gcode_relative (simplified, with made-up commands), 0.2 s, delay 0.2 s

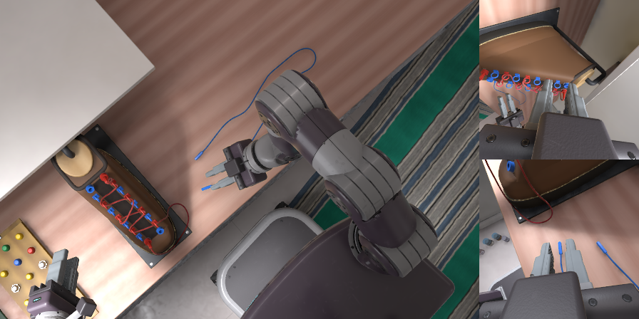R 374 -52 917, 30 67 -68, 91 -41 0, 20. L 457 262 1108, 57 -56 -60, 70 -5 71, 21. Base. Camera 258 -5 2266, 8 -9 -99, -73 -69 0

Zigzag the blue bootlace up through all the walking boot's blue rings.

T1 G91 G1 X-1.0 Y3.4 Z-17.5 A0.3 B0.4 C-1.1 S20.0
